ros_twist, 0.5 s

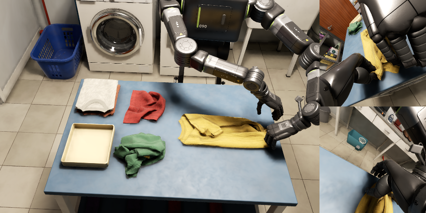R 423 277 61, 0 0 -100, 1 100 0, 47, tips 15 16 124, 21 78 125, 4 78 126, -12 78 122, -28 80 110. L 554 289 26, 0 0 -100, -13 99 0, 0, tips 14 -41 125, 22 -53 126, 3 -48 125, -12 -47 122, -28 -49 109. Base. Camera 1363 -101 1034, -68 -7 -73, -12 99 2

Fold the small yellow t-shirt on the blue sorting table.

right_twist: {linear: {x: 0.066, y: 0.000, z: -0.014}, angular: {x: -0.01, y: -0.20, z: 0.00}}
right_gripper: {position: 0.047}
right_thumb: {thumb_x: 0.000, thumb_y: 0.000, thumb_z: 0.000}
right_index: {index_x: 0.000, index_y: -0.002, index_z: 0.000}
right_middle: {middle_x: 0.000, middle_y: 0.000, middle_z: 0.000}
right_ring: {ring_x: 0.000, ring_y: 0.000, ring_z: 0.000}
right_little: {little_x: 0.000, little_y: 0.000, little_z: 0.000}
left_twist: {linear: {x: 0.000, y: 0.000, z: 0.000}, angular: {x: -0.03, y: 0.18, z: 0.00}}
left_gripper: {position: 0.000}
left_thumb: {thumb_x: 0.000, thumb_y: 0.000, thumb_z: 0.000}
left_index: {index_x: 0.000, index_y: 0.000, index_z: 0.000}
left_middle: {middle_x: 0.000, middle_y: 0.000, middle_z: 0.000}
left_ring: {ring_x: 0.000, ring_y: 0.000, ring_z: 0.000}
left_little: {little_x: 0.000, little_y: 0.000, little_z: 0.000}
cmd_vel: {linear: {x: 0.000, y: 0.000}, angular: {z: 0.000}}
